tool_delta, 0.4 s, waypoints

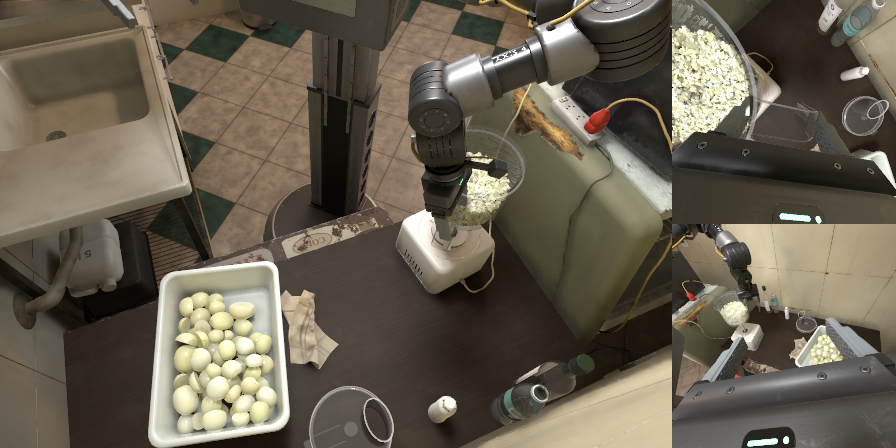R -267 393 658, 67 39 -63, -65 -11 -76, 110. L 249 688 460, 32 94 -13, -49 5 -87, 80. Camera 1056, 2 84 54, 100 -3 0

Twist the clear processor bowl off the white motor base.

R498502498500500500500 L401601455494501524490
